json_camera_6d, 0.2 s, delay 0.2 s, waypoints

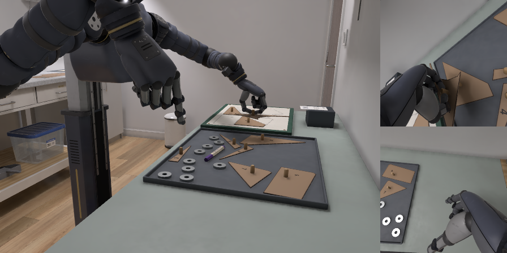R -59 -45 588, -8 67 74, 74 53 -41, 72, tips 15 -12 123, 15 106 124, 6 44 75, -10 40 66, -21 39 60. L 241 -45 1203, 3 97 25, -94 -6 33, 2, tips 17 -33 107, 18 -57 108, 7 -44 71, -10 -40 63, -21 -39 57. Base. Camera 363, 0 -97 -26
{"right": {"position": [-0.059, -0.045, 0.588], "rotation": [0.665, -0.514, 0.541, 0.742, 0.533, -0.406], "gripper": 0.072, "thumb": [0.015, -0.012, 0.123], "index": [0.015, 0.106, 0.124], "middle": [0.006, 0.044, 0.075], "ring": [-0.010, 0.040, 0.066], "little": [-0.021, 0.039, 0.060]}, "left": {"position": [0.241, -0.045, 1.203], "rotation": [-0.339, 0.246, -0.908, -0.940, -0.062, 0.334], "gripper": 0.002, "thumb": [0.017, -0.033, 0.107], "index": [0.018, -0.057, 0.108], "middle": [0.007, -0.044, 0.071], "ring": [-0.010, -0.040, 0.063], "little": [-0.021, -0.039, 0.057]}, "base": [0.000, 0.000, 0.000]}

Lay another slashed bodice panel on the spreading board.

{"right": {"position": [-0.060, -0.044, 0.588], "rotation": [0.672, -0.510, 0.538, 0.737, 0.536, -0.412], "gripper": 0.072, "thumb": [0.015, -0.012, 0.123], "index": [0.016, 0.106, 0.124], "middle": [0.006, 0.043, 0.075], "ring": [-0.010, 0.040, 0.066], "little": [-0.021, 0.039, 0.060]}, "left": {"position": [0.276, -0.069, 1.296], "rotation": [-0.178, 0.257, -0.950, -0.984, -0.016, 0.180], "gripper": 0.000, "thumb": [0.017, -0.035, 0.106], "index": [0.019, -0.056, 0.107], "middle": [0.006, -0.044, 0.071], "ring": [-0.010, -0.041, 0.063], "little": [-0.021, -0.039, 0.058]}, "base": [0.000, 0.000, 0.000]}
